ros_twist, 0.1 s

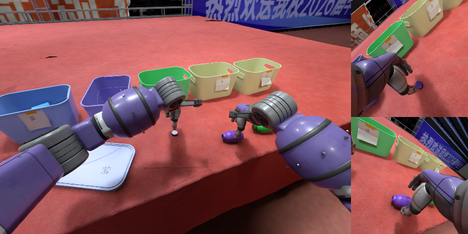R 647 -96 87, 14 7 -99, 99 5 14, 63, tips 15 8 124, 21 86 126, 4 86 125, -12 87 122. L 643 138 67, 0 0 -100, -96 -28 0, 39, tips 15 -21 124, 24 -75 125, 6 -75 125, -10 -40 66. Camera 183 20 477, 76 19 -63, 24 -97 0

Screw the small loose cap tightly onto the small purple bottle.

right_twist: {linear: {x: 0.036, y: 0.004, z: -0.002}, angular: {x: -0.65, y: 0.07, z: 0.27}}
right_gripper: {position: 0.063}
right_thumb: {thumb_x: 0.000, thumb_y: 0.000, thumb_z: 0.000}
right_index: {index_x: 0.000, index_y: 0.000, index_z: 0.000}
right_middle: {middle_x: 0.000, middle_y: 0.000, middle_z: 0.000}
right_ring: {ring_x: 0.000, ring_y: 0.000, ring_z: 0.000}
left_twist: {linear: {x: 0.007, y: 0.001, z: -0.097}, angular: {x: 0.01, y: 0.01, z: -0.37}}
left_gripper: {position: 0.024}
left_thumb: {thumb_x: 0.000, thumb_y: 0.000, thumb_z: 0.000}
left_index: {index_x: 0.000, index_y: 0.000, index_z: 0.000}
left_middle: {middle_x: 0.000, middle_y: 0.000, middle_z: 0.000}
left_ring: {ring_x: 0.000, ring_y: 0.000, ring_z: 0.000}
